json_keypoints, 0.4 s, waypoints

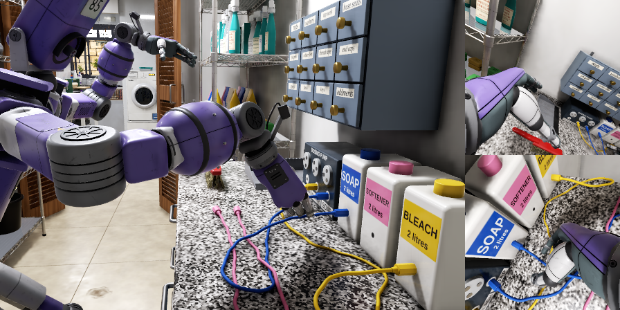R 627 -352 79, 60 51 -62, 13 -82 -55, 30, tips 15 16 124, 15 78 125, 7 44 74, -10 40 66. L 499 276 388, 27 -82 -51, -95 -30 -2, 96, tips 15 12 123, 21 -106 124, 4 -106 125, -13 -107 122. Base. Camera 237 -1006 338, 33 92 -21, 94 -33 2
{"right": {"points": [554.6, -413.2, 153.1, 623.8, -331.9, 93.0, 630.1, -373.0, 65.4], "thumb": [15.3, 15.9, 124.1], "index": [14.9, 77.6, 125.2], "middle": [6.7, 44.0, 74.1], "ring": [-10.4, 40.0, 65.9]}, "left": {"points": [466.9, 374.3, 449.8, 443.7, 259.1, 386.9, 554.4, 293.8, 389.5], "thumb": [15.0, 12.0, 123.1], "index": [21.1, -105.6, 124.2], "middle": [3.9, -106.2, 125.3], "ring": [-12.6, -106.9, 121.5]}, "base": [0.0, 0.0, 0.000]}

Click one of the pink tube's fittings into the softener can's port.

{"right": {"points": [543.5, -380.0, 162.6, 585.5, -288.5, 92.7, 610.1, -327.8, 74.0], "thumb": [15.2, 15.5, 124.2], "index": [15.1, 78.0, 125.5], "middle": [6.6, 43.8, 73.6], "ring": [-10.4, 40.4, 65.2]}, "left": {"points": [466.9, 374.3, 449.9, 443.8, 259.1, 386.9, 554.4, 293.9, 389.6]}}
